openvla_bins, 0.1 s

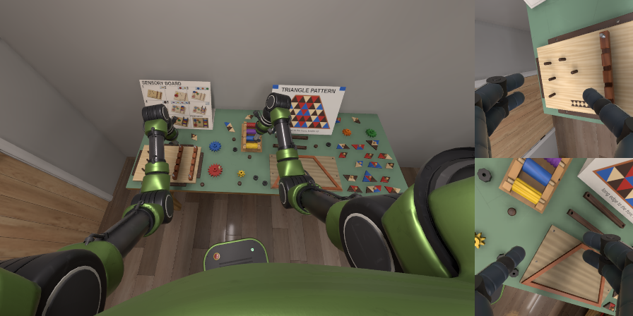R 141 -116 935, 17 24 96, 79 -61 1, 64, tips 0 -41 146, 12 40 147, -12 40 147. L -364 -95 913, -51 14 85, 77 51 38, 65, tips 0 42 146, 12 -41 147, -12 -41 147. Base. Camera 1004, 0 -48 -88

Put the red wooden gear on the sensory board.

124 136 115 122 131 157 88 128 131 128 128 125 128 128 125 128 136 128 121 138 123 97 90 128 125 128 128 130 128 128 130 128 128 128 128
